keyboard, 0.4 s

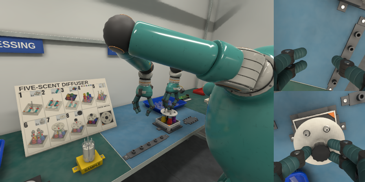R 213 307 745, -4 100 -3, -87 -5 -48, 24, tips 0 -21 146, 12 21 146, -12 21 147. L 46 305 652, 0 100 1, 81 0 -59, 39, tips 0 29 145, 12 -28 146, -12 -28 146. Base. Camera 436, 1 28 96, 100 -5 0

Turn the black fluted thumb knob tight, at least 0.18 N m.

R> x20 thumb 0 25 -14 index 0 -18 -8 middle 0 -19 -8 L> x1
